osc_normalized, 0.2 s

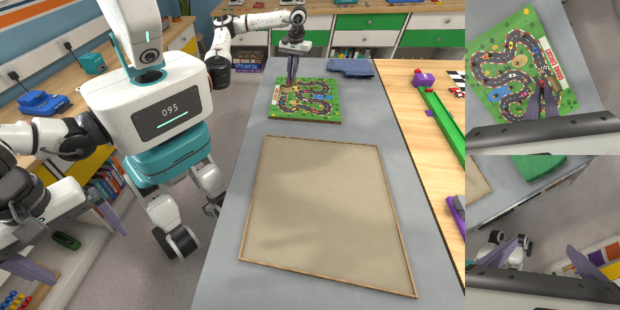R 341 -318 195, 0 0 -100, 0 -100 0, 128. L 61 647 84, 0 0 -100, -96 -29 0, 10. Base. Camera 686 -193 628, -57 41 -71, 65 76 -8

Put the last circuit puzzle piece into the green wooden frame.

[0.004, 0.001, 0.000, 0.000, 0.000, 0.000, -1.00, 0.000, 0.000, 0.000, 0.000, 0.000, 0.000, 0.99, -0.086, -0.001, 0.049]
